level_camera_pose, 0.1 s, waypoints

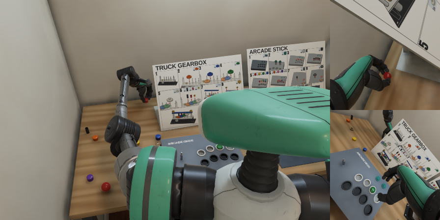R 202 644 665, 0 100 1, -51 -1 86, 45, tips 15 17 124, 24 76 126, 6 77 125, -10 40 66, -21 39 60. L -114 727 988, -1 100 -1, -50 -1 -86, 17, tips 15 -32 124, 23 -64 125, 6 -64 125, -10 -41 57, -22 -41 52. Base. Camera 789, -1 63 78, 100 2 0
R550661416500600501449499586045t500500500i500500500m500500500r500500500l500500500 L472682497499600499450499414017t500500500i500500500m500500500r500500500l500500500 B500500500

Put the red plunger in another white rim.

Rl500501499 L472682497499600499450499414003t500491497i499505499m500505498r500499499 B493475540
